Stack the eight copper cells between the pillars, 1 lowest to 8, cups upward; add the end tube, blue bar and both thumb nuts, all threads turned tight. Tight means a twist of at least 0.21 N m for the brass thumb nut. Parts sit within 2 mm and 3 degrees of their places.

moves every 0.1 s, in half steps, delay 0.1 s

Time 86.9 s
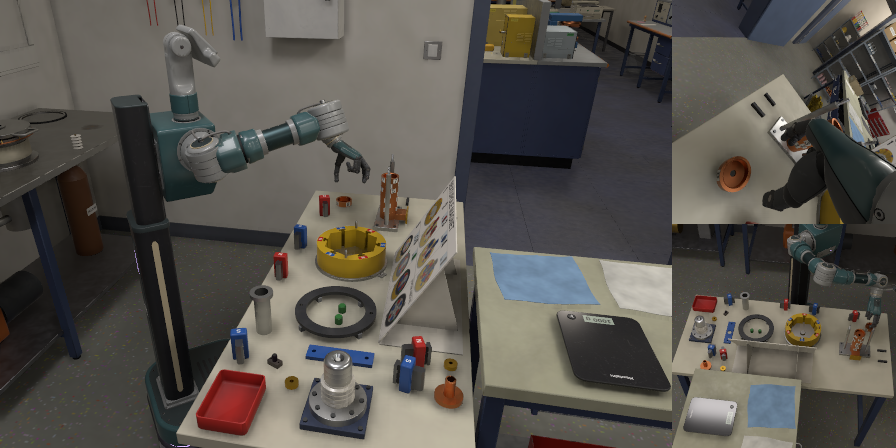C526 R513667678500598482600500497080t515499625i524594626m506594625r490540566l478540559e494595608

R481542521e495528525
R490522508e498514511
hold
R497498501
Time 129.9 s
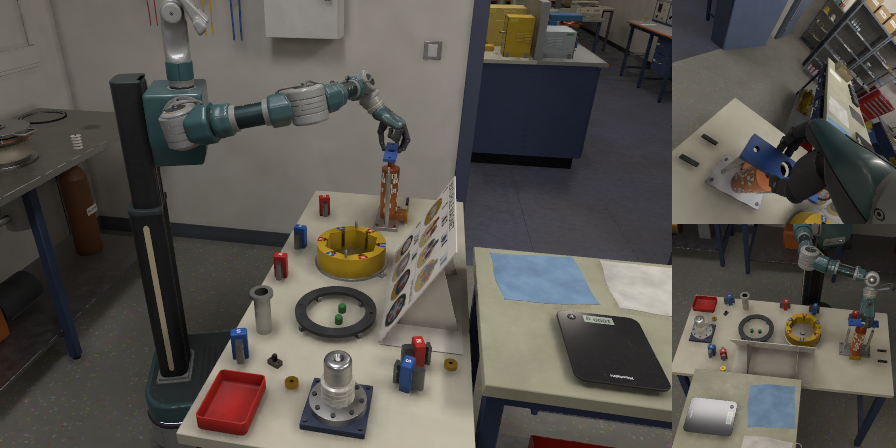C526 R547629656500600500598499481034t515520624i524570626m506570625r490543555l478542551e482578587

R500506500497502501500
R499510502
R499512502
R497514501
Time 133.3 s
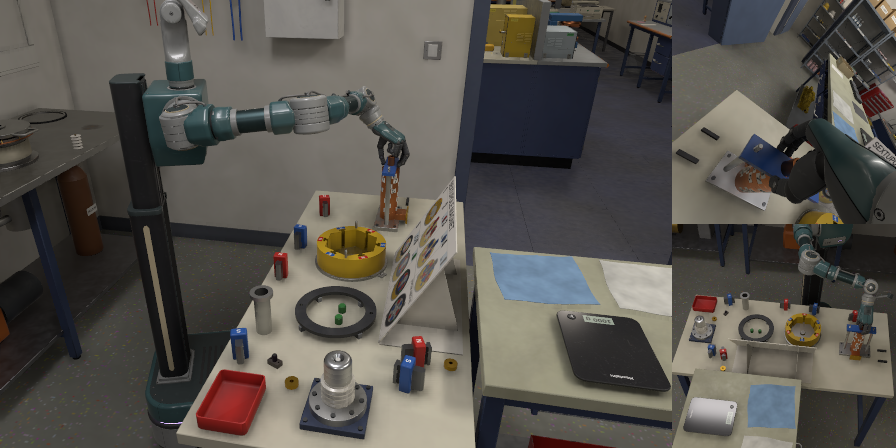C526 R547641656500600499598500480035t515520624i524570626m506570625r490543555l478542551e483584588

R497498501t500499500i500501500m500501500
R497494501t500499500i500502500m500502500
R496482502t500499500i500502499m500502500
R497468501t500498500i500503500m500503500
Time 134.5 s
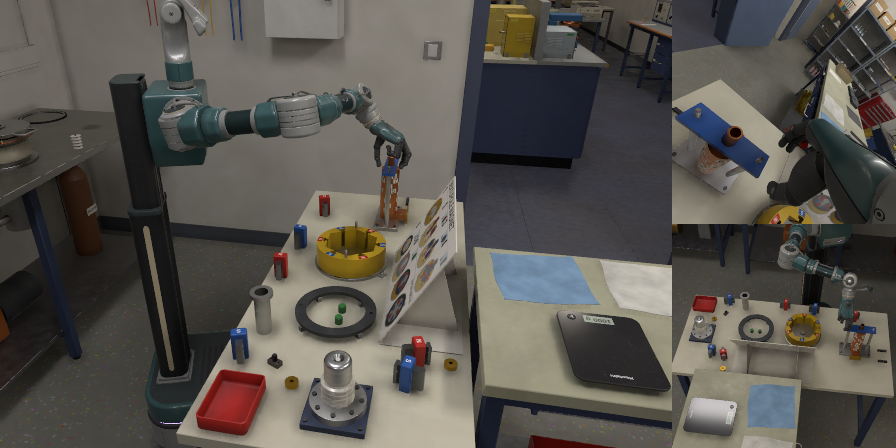C526 R543633629501600497599499489052t515513624i524580626m506580626r490541563l478540558e477578563

R494538428493488503500r500500502l500500501
R496550417494488501500
R495556412497488501500
R495558412497488501500r500500501e462526432
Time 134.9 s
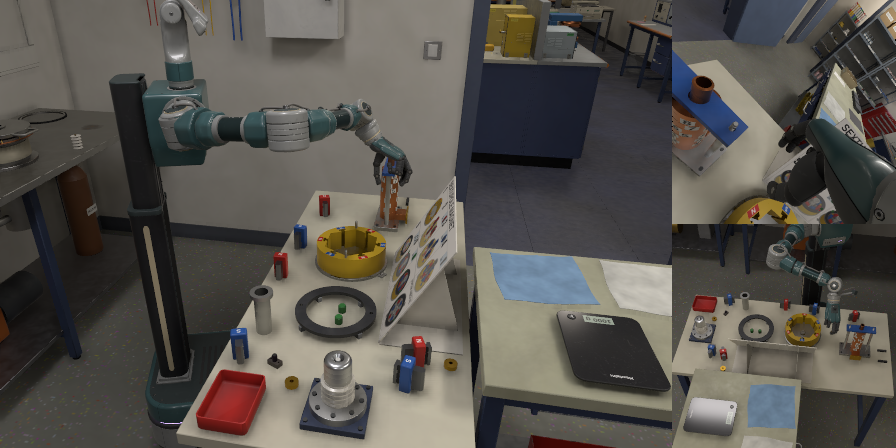C526 R542642612500600492600500498052t515513624i524580626m506580626r490541565l478539559e472583549

R495558416497488501500e462526439
R495556423498490499500e465526449
R495546443498492499500e475522466
R497532466e483514479
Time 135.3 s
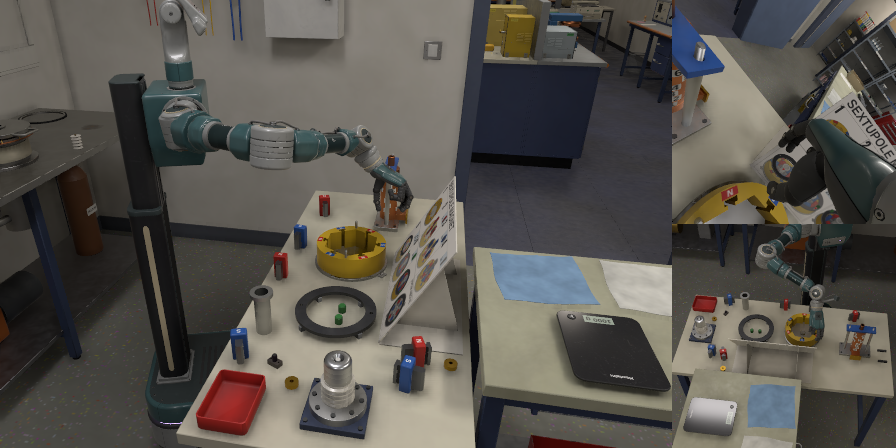C526 R541654594501600491600500506052t515513624i524580626m506580626r490541566l478539559e464588536

R497518486500498500500
hold
hold
hold
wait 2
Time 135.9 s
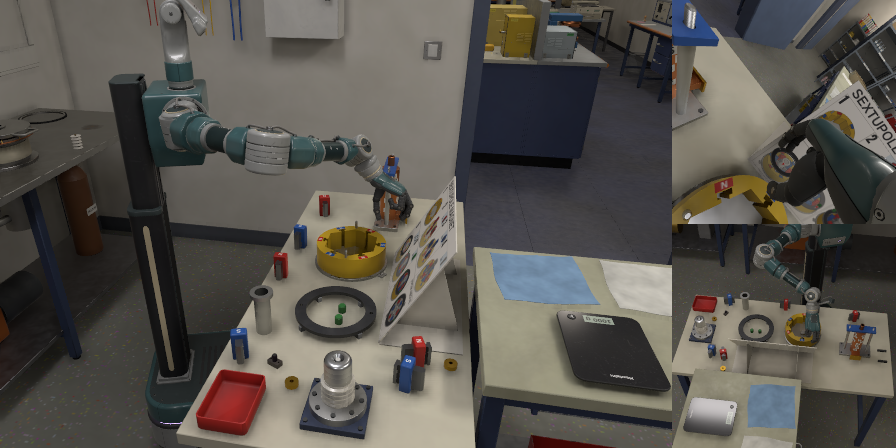C526 R541658591501600491600500508052t515513624i524580626m506580626r490541566l478539559e462590533

B498496503
B496489508
R497498501 B493480515
B490473520
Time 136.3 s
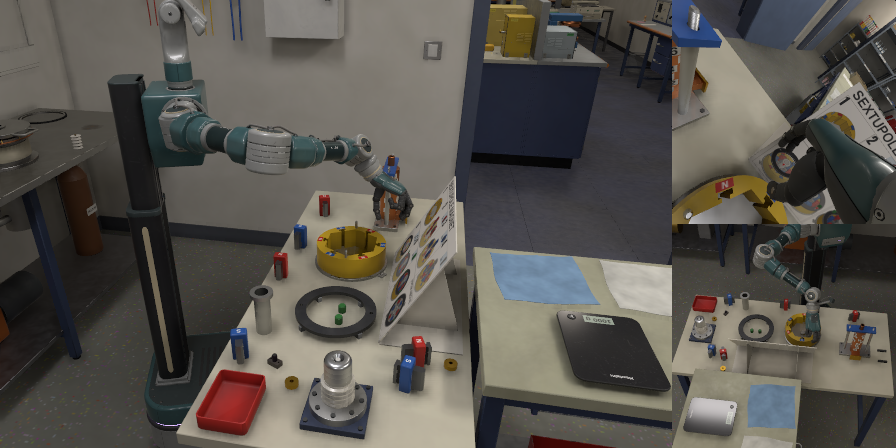C526 R541658591501600491600500510052t515513624i524580626m506580626r490541566l478539559e462590532

B487466525
B485460529
B483455532
B482452535
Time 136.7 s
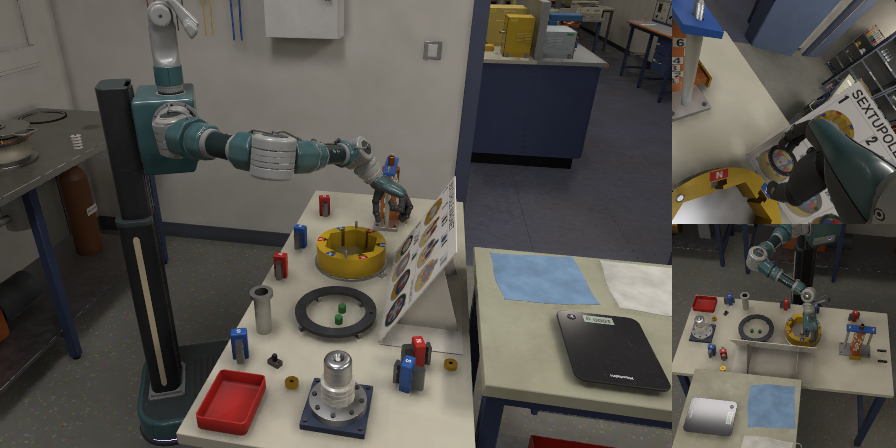C526 R540658588502600491599500517052t515513624i524580626m506580626r490541566l478539559e466590524

B482451537
B482450537
B482450537
B482452536
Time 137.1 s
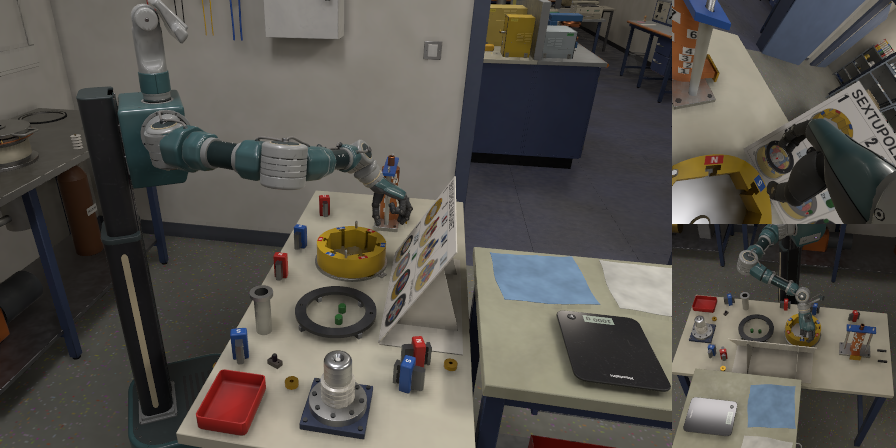C526 R540658583503600491596500528052t515513624i524580626m506580626r490541566l478539559e472590512

B483455533
B485459530
B487465526
B490472521
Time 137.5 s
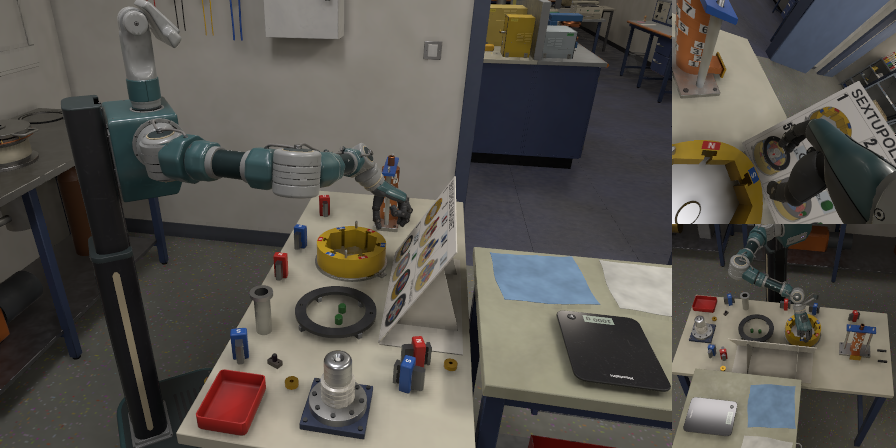C526 R539658579504600492593500537052t515513624i524580626m506580626r490541566l478539559e480590502

B492479516
B495486510
B497494505
hold
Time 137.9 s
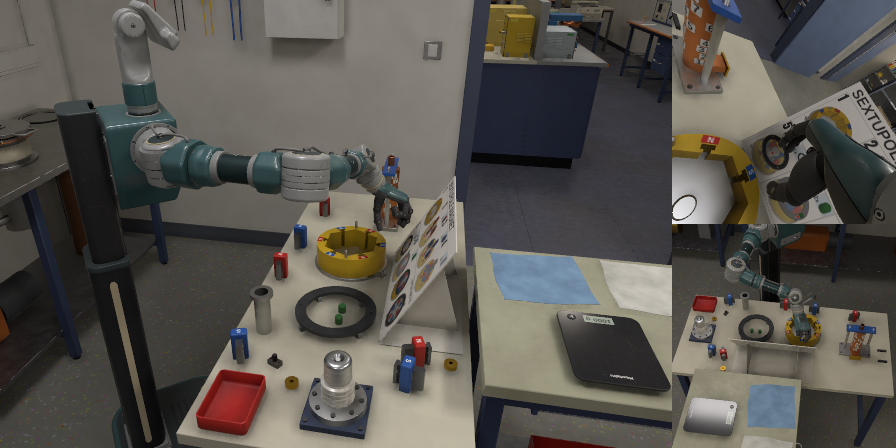C526 R540658578504600492591500541052t515513624i524580626m506580626r490541566l478539559e484590498

hold
hold
hold
hold
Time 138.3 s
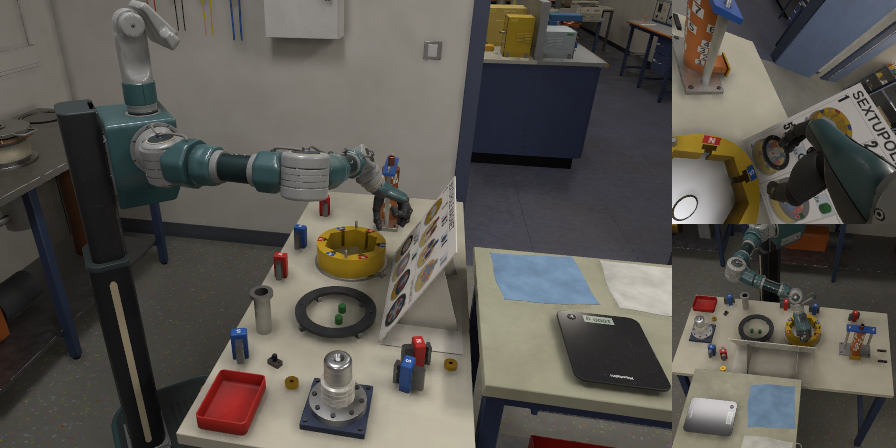C526 R539658578504600492591500541052t515513624i524580626m506580626r490541566l478539559e484590497

hold
hold
R495490487500498500500t500501500
R491480467500496500500
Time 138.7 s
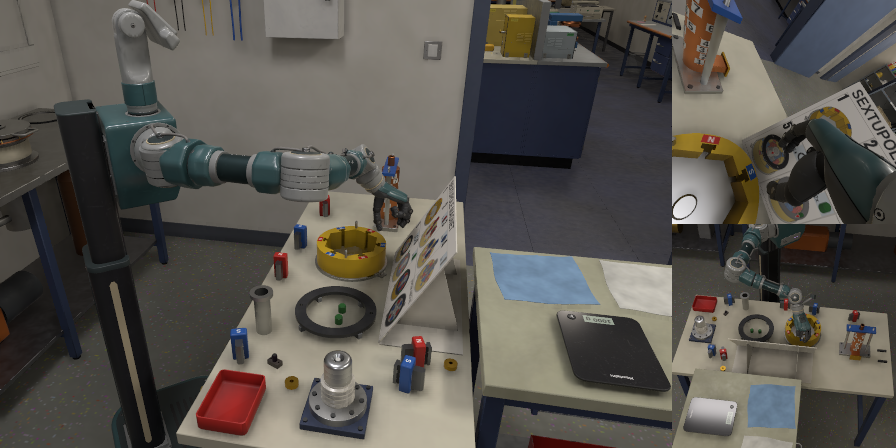C526 R539658578504600492591500541052t515513624i524580626m506580626r490541566l478539559e484590497

R487476438500494500500
R483478415498492499500
R479482403498490499500
R479484400499490502500
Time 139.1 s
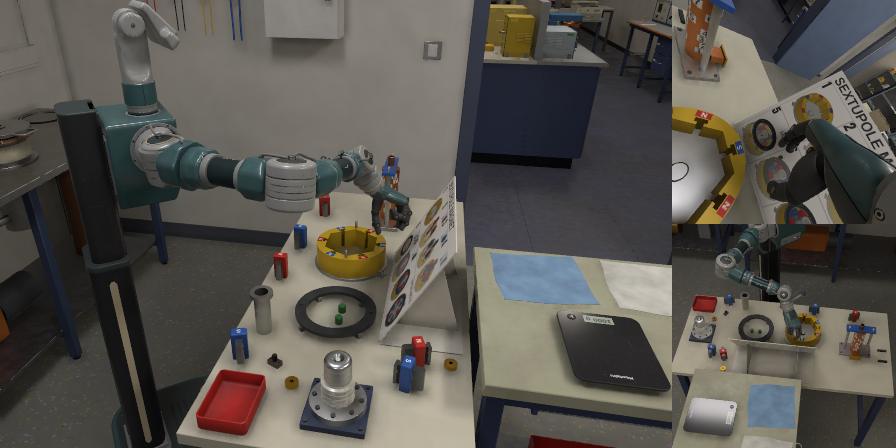C526 R537653563505599491589499546052t515513624i524580626m506580626r490541566l478539559e478590485

R480486399499490502500
R477488399500490500500
R477488399498490499500
R478486398497492501500
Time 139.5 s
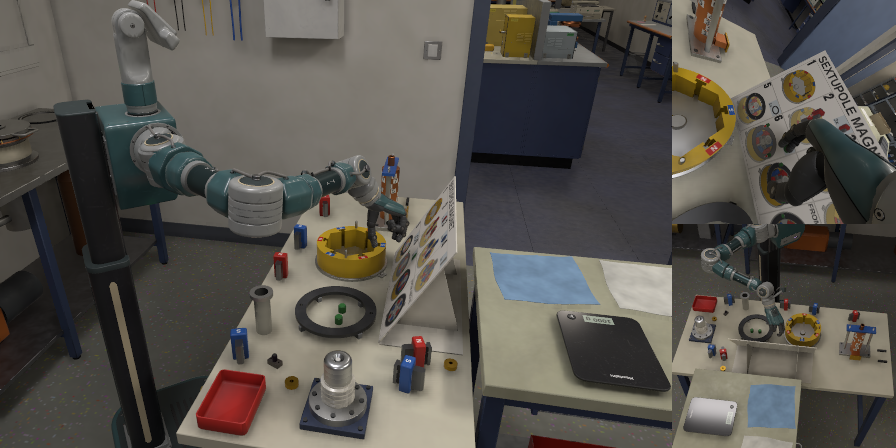C526 R532651541506599491585499552052t515513624i524580626m506580626r490541566l478539559e464592467

R478486398499494502500
R477488399499494502500
R477488399500494500500
R480486399498496499500e425522465
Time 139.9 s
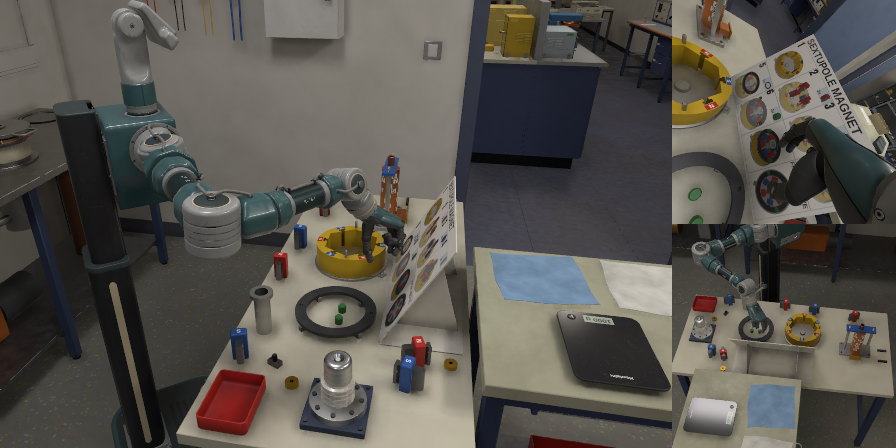C526 R528648519507599491583500556052t515513624i524580626m506580626r490541566l478539559e447595455

R481486397497496501500e428528470
R483488398
R487490399
R494492399
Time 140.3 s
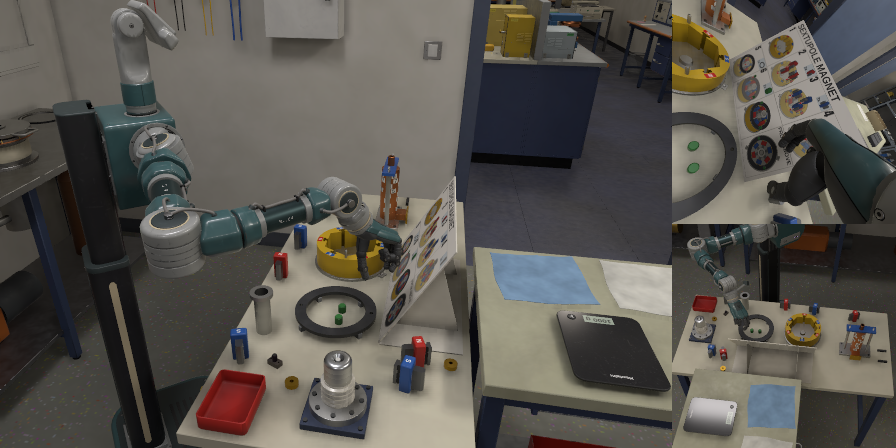C526 R524646497507599490582500558052t515513624i524580626m506580626r490541566l478539559e431600449

R506498400498498499500
R519504402e491510499
R537512411498498499500
R552520424498496499500
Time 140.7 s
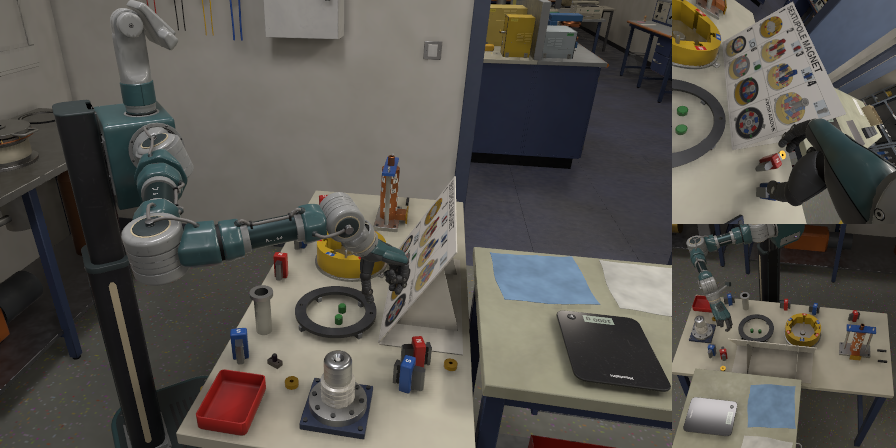C526 R527646475508599490581499559052t515513624i524580626m506580626r490541566l478539559e425603447

R561528443
R567534459497496498500
R568540476497494498500
R566546489498494499500
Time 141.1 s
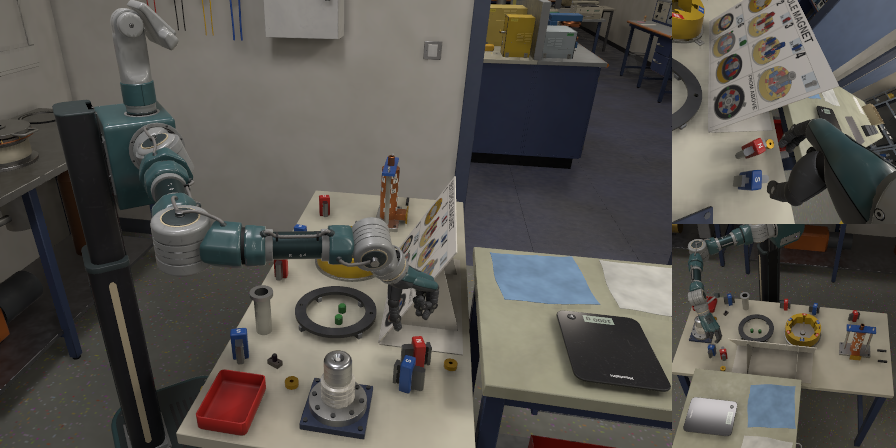C526 R540653463509599489579500561052t515513624i524580626m506580626r490541566l478539559e435600450

R557546503498496499500
R549546514497496498500
R542546524
R538548529499498497500
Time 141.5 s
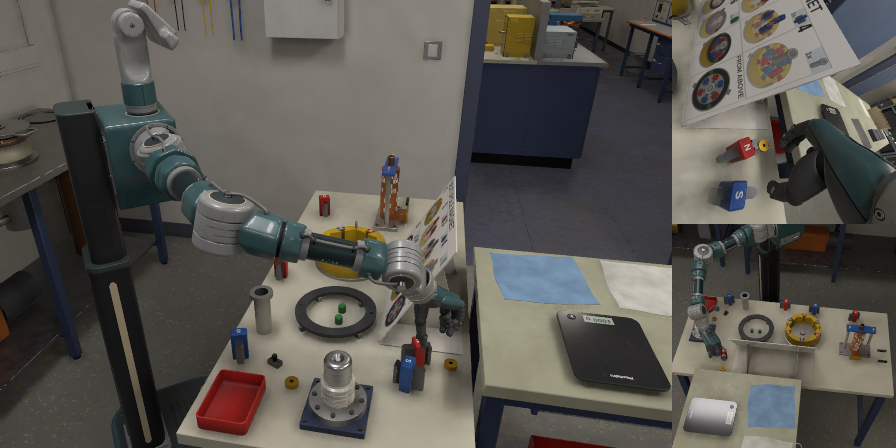C526 R553663463509599488577501564052t515513624i524580626m506580626r490541566l478539559e451595457

R532552534499498497500
R528554537
R518546530498498499500
R510532521e520530524
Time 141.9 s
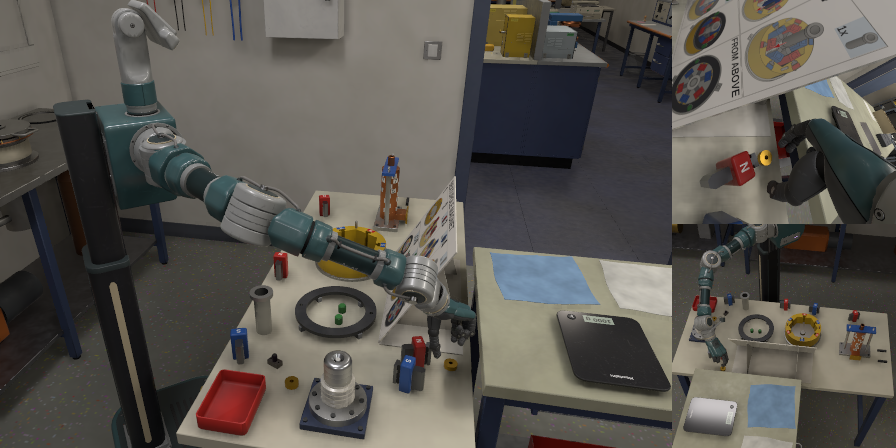C526 R561675470510599487576500564052t515513624i524580626m506580626r490541566l478539559e463596466

R501514513
hold
hold
hold
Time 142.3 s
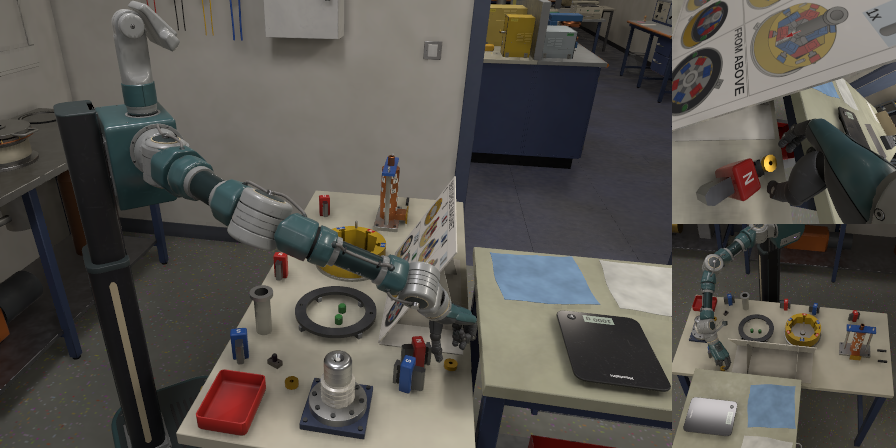C526 R562678471511599487576500565052t515513624i524580626m506580626r490541566l478540559e465599469

hold
hold
hold
R495494504
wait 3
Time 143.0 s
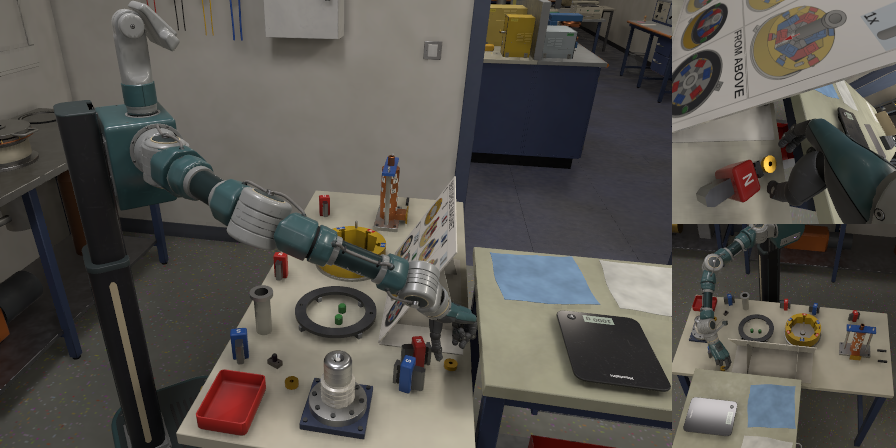C526 R562678472511599487576500565052t515513624i524580626m506580626r490541566l478539559e465599468

R499516504t500505500i500495500m500495500
R503534509
R503540509t500505500i500495500m500495500
R499534504501500498500t500504500i500494500m500494500e512534518
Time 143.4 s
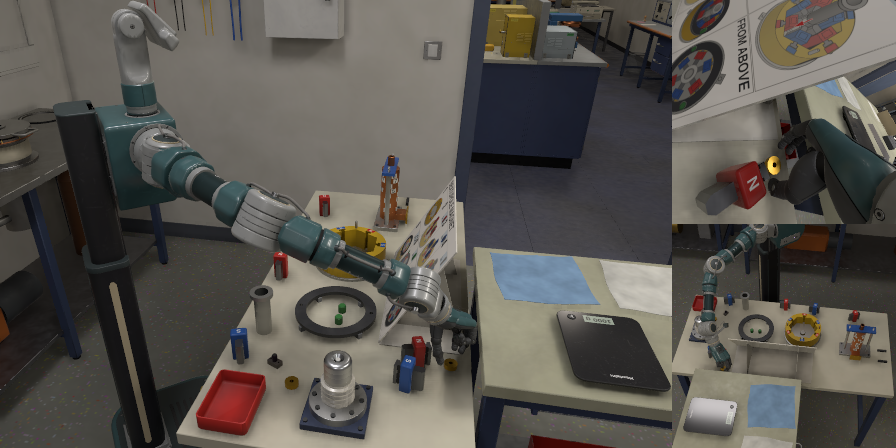C526 R563683473511599487576501565043t515517625i524576626m506576626r490541566l478539559e467601470

R494522501t500504500i500494500m500495500e503528509
R493510500t500504500i500494500m500494500e503518507
Rt500505500i500493500m500494500e501510506
Rt500505500i500493500m500494500
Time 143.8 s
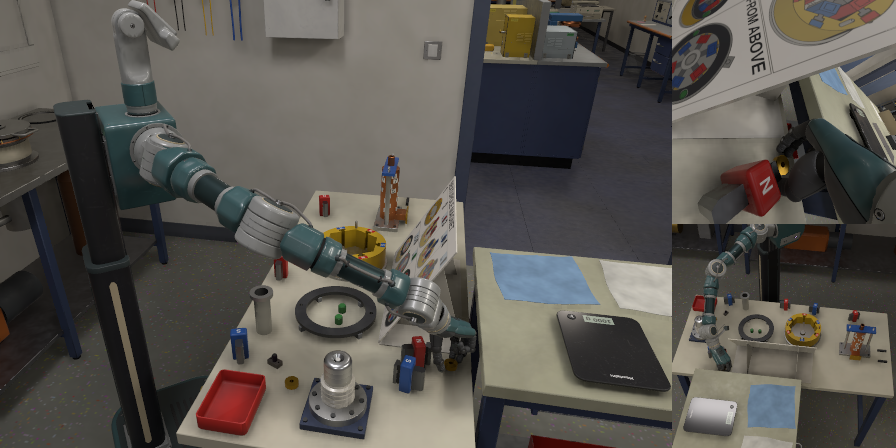C526 R563687472511599487576500565032t515522625i524569626m506570626r490541566l478540559e467605472

Rt500505500i500493500m500494500
Rt500505500i500493500m500494500
Rt500500499i500493500m500499500
R496498502t500500499i500493499m500500499
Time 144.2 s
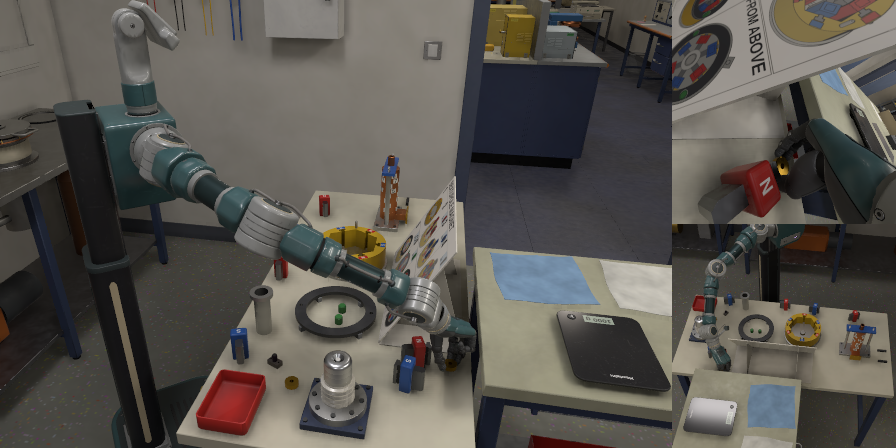C526 R563687473511599487576500565022t515525625i524561626m506564626r490541566l478539559e467606472

R496498502t500508498i499497498m500496498
Rt501515497i499497498m500493498r500500497l501500498
Rt501513498i499499499m500495499
Ri499497499m500494498r500500497l501500497
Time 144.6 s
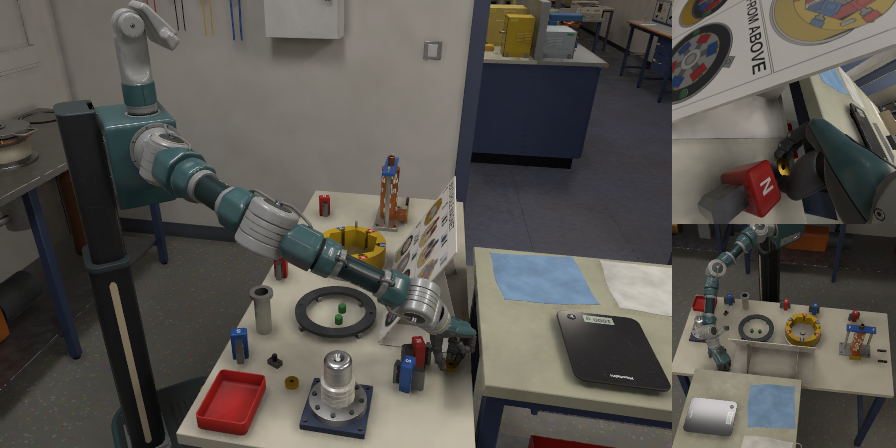C526 R563687473511599487576500565020t515526624i524559625m506564626r490541564l479540558e467606472

Rt501511498i499496499r500500497
Rm500493497l500500498
R494494501t501512497r500500497l500500498
R492480497i499495498r500500497l500500498
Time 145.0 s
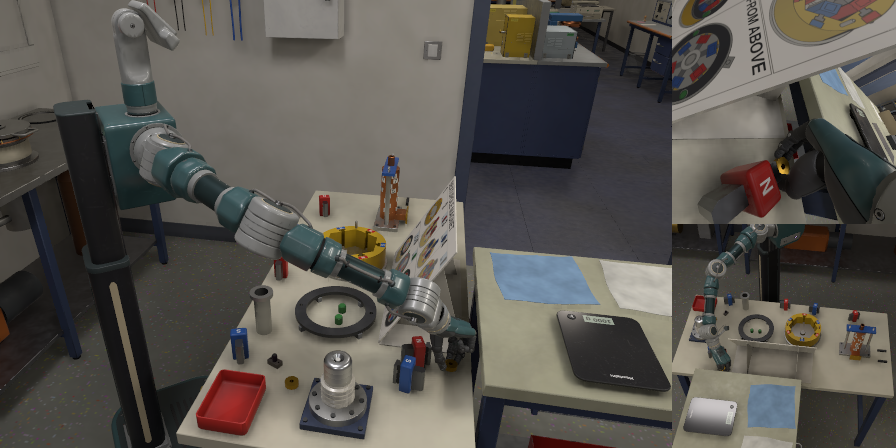C526 R563687473511599487576500565020t515527625i524559625m507564626r490540561l479540555e467606472

R487460491m499492497l500501498
R473436479498502499500t501513497r500501497l500501498
R459418467t501514497l500501498
R447410464500504500500t501515496i499494498m500491496l500501498
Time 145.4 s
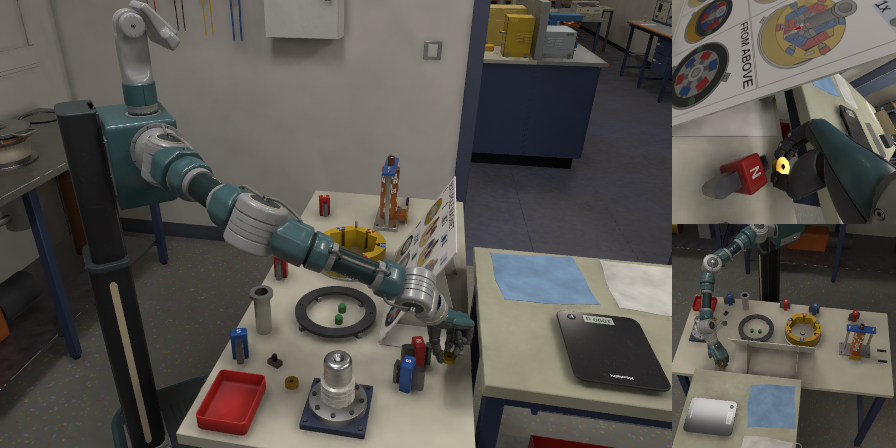C526 R560678469512598487577500564019t515527624i524559625m506564626r490541558l479541553e463601467

R445410467r500501499
R442410475499504502500t501515496l500501499
R439412487499504502500r499501499
R437414507
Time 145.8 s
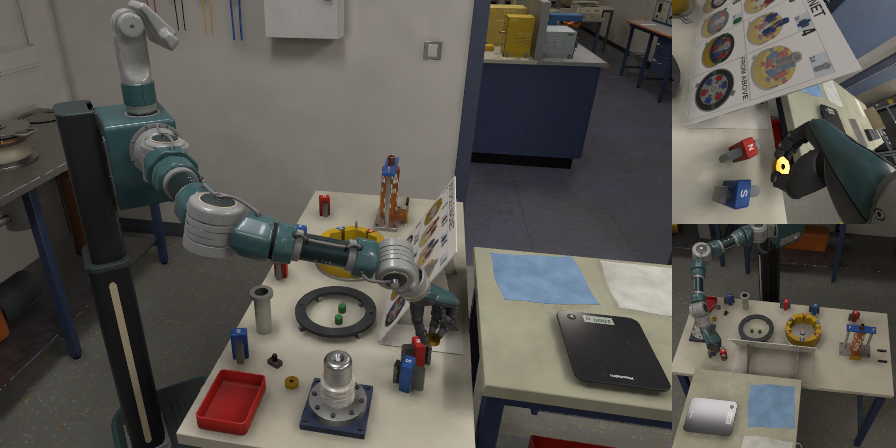C526 R548659463511598486578500562019t515527625i524559625m507564625r490542557l478542551e447595455

R437418527500502500500
R446428553500502500500e456498479
R454442573e469502488
R465456590e488502496
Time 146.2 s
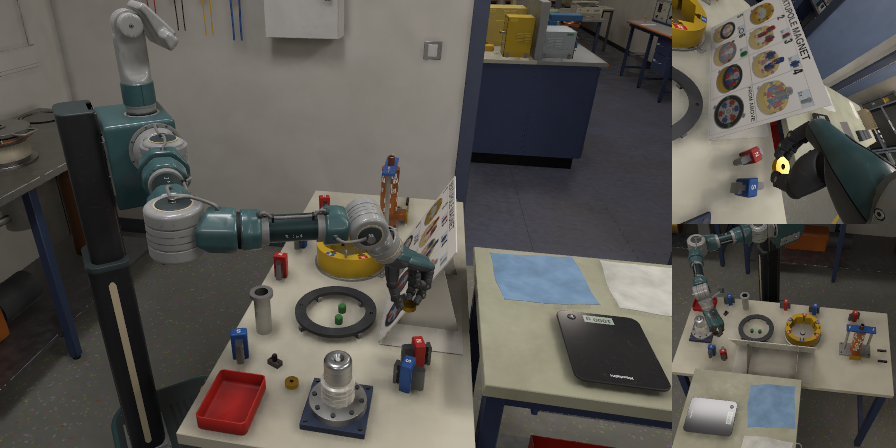C526 R536643471512598486579499561019t515527625i524559625m507564625r490542556l478542551e433594449

R469466598499502502500
R476472602
R479476605
R481482606
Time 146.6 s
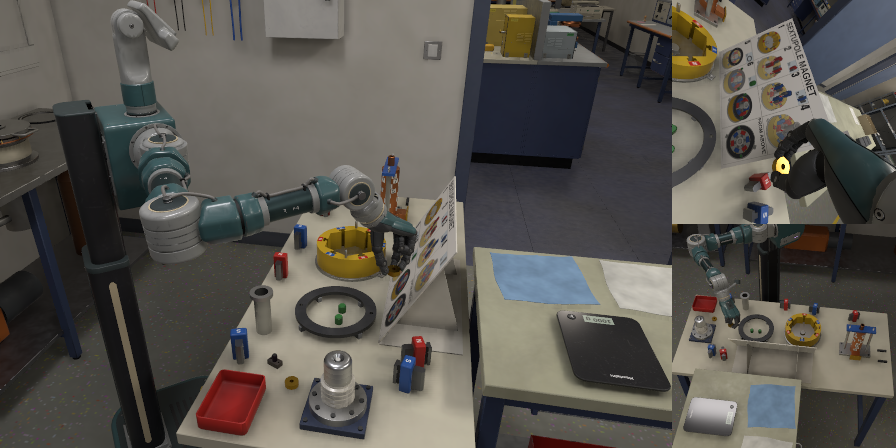C526 R531636491511598486579500561019t515527625i524559625m507564625r490542556l478542551e433594449

R483484605
R485486606
R487490607
R487490607501502498500
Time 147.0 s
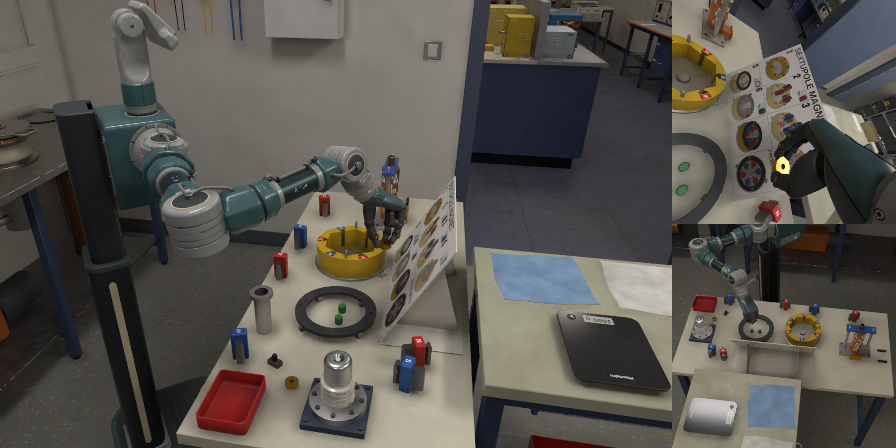C526 R528633514510598486579500561019t515527625i524559625m507564625r490542556l478542551e441593452

R488492606
R488492606
R488492609500502500500e570500550
R488494609500504500500i499495499m499490496r500501500
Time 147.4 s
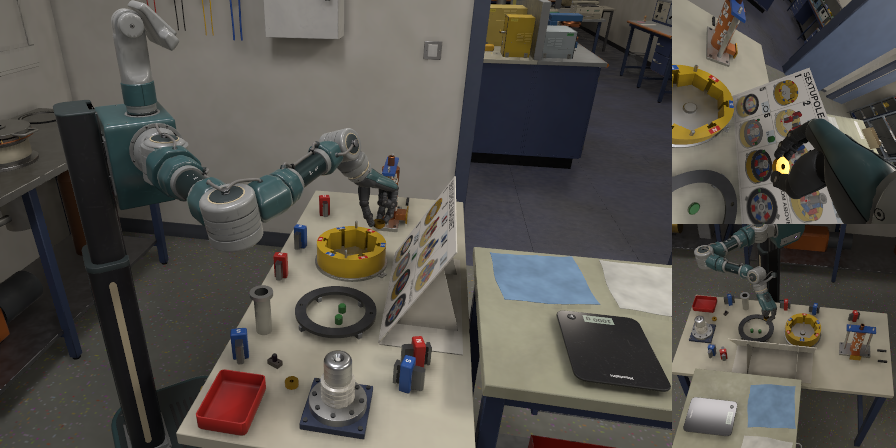C526 R526632537510598486580500560019t515527625i524559625m507564625r490542556l478542551e454594460

R487494607500506500500
R485496606500508500500
R485496606499508497500
R485496606499510497500
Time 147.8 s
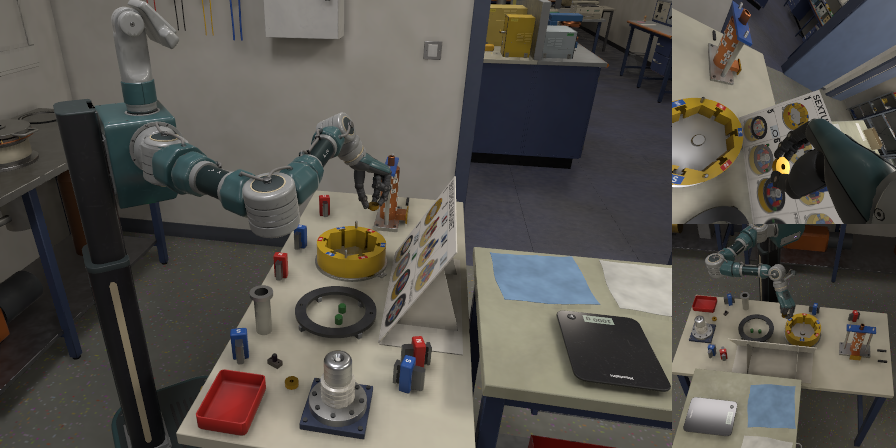C526 R524631560509599486583500556019t515527625i524559626m506564625r490543556l478542551e470595474

R482496607501510498500
R482496607501512498500
R482498607498512499500
R482498607498510499500
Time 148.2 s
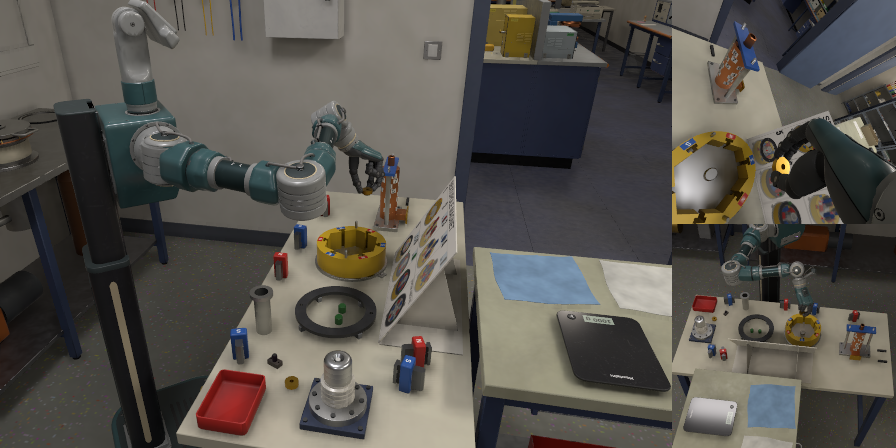C526 R522631583509598485587500549019t515527625i524559626m506564625r490543556l478542551e483596494

R481498606501510498500
R481500601501510498500
R481504594500510500500
R486508573500508500500
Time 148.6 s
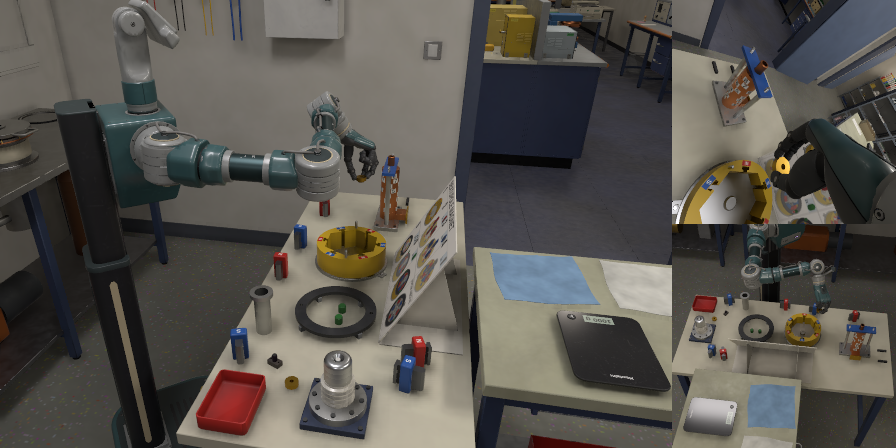C526 R519631605508598484590500543019t515527625i524559626m506564625r490543556l478542551e490597517

R489510548
R492506522501502498500
hold
hold
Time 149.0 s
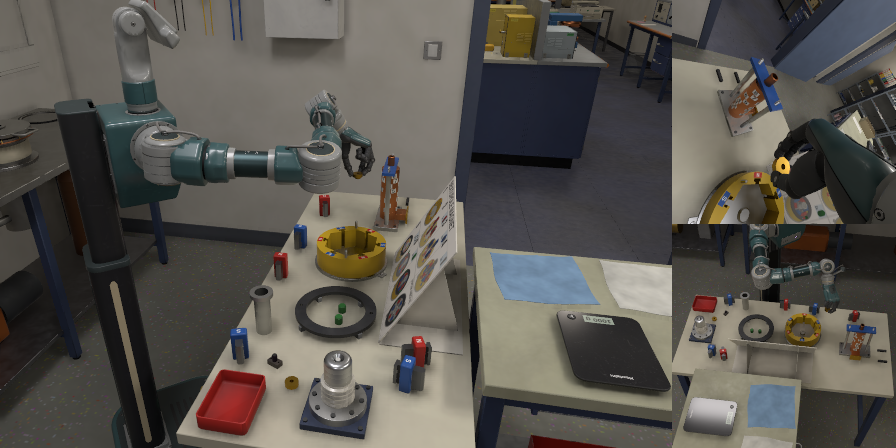C526 R517633614507598484592500540019t515527625i524559626m506564625r490543556l478542551e491598529

hold
hold
R499500502
hold
R497500501
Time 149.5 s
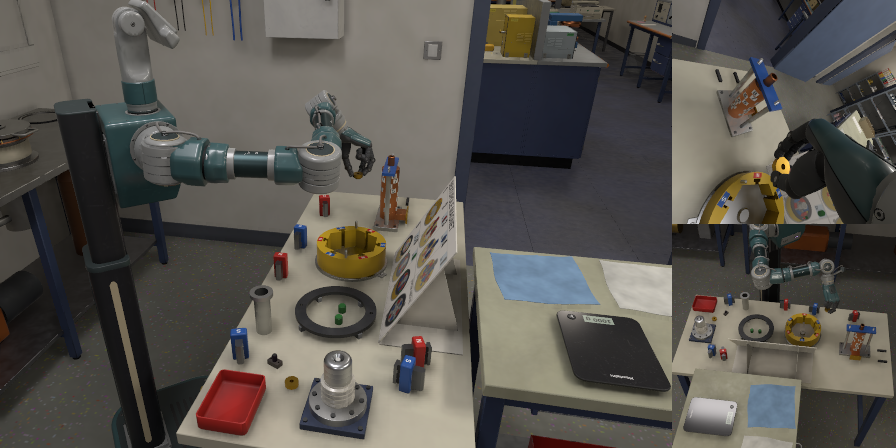C526 R518633614507598484592500540019t515527625i524559626m506564625r490543556l478542551e491598529

hold
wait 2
R497488501
R497472501e501428496
R497456501e501410496
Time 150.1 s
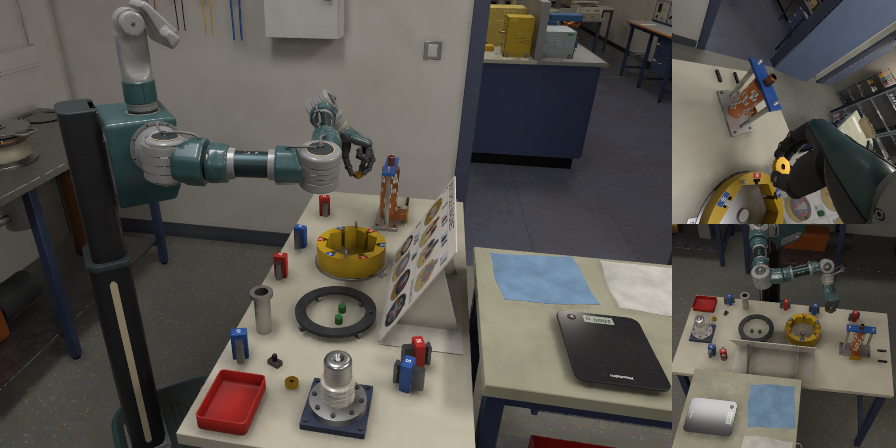C526 R517632614507598484592500540019t515527625i524559626m506564625r490543556l478542551e491598529

R498446499e501430498
R496452499499500502500e500454500
R497458501e500458500
R496472502e500470500
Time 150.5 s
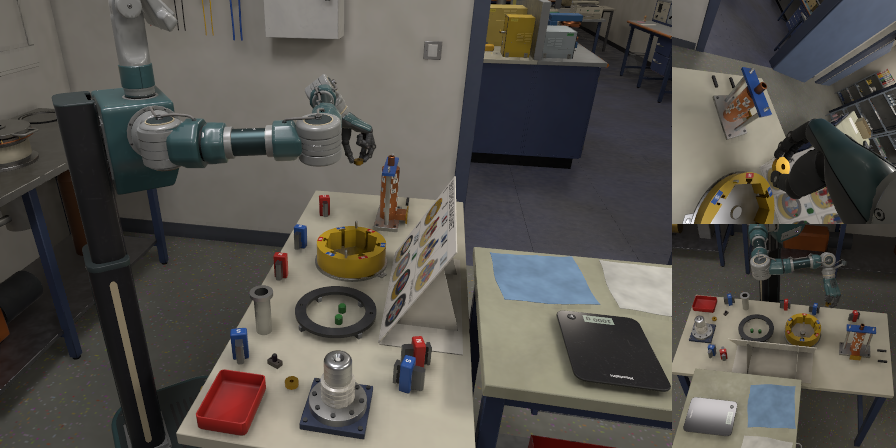C526 R518621614507598484592500539019t515527625i524559626m506564625r490543556l478542551e491582528

R496488502
hold
hold
Rt500515496
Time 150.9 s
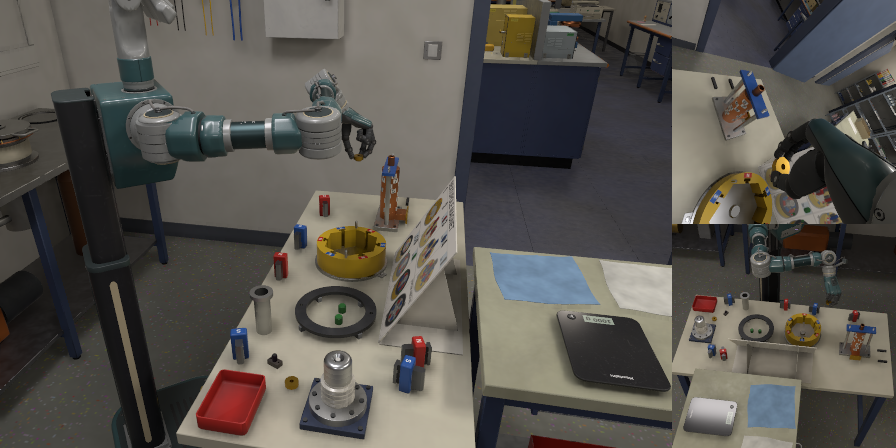C526 R518619614507598484592500539019t515527625i524559626m506564625r490543556l478542551e491578529

hold
B501501499
B504506496
B509515490
B516525484
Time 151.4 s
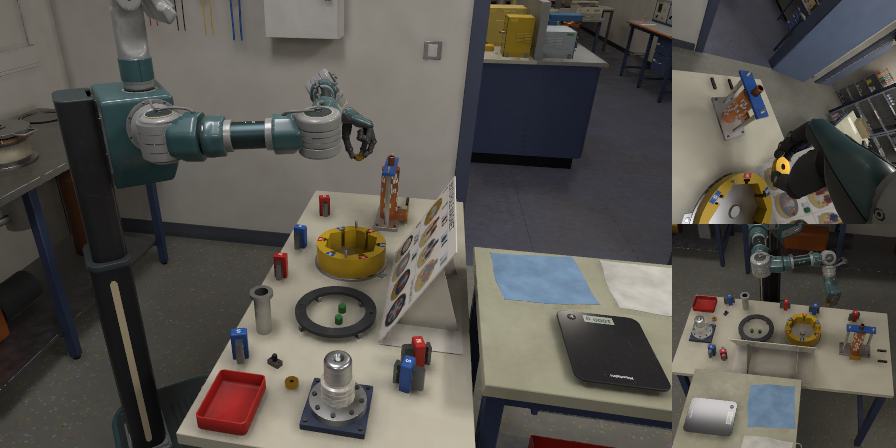C526 R518619614507599484592500539019t515527625i524559626m506564625r490543556l478542551e491578529

B522533478
B528540473
B532546469
B535550466
